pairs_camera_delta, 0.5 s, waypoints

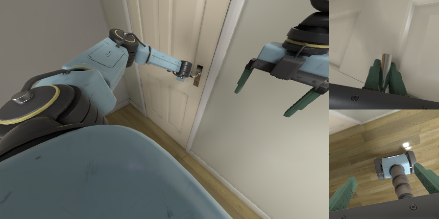R 258 -28 292, 0 70 71, 64 55 -54, 110. L 128 -248 758, 14 -21 97, 36 -90 -25, 16. Camera 1368, 0 -70 -71

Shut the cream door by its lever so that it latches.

R: position x=+1 y=+0 z=+1 rotation rx=+0.0 ry=+0.0 rz=+0.0 | L: position x=-4 y=+2 z=-4 rotation rx=+2.5 ry=+0.0 rz=+3.0 grip=-16
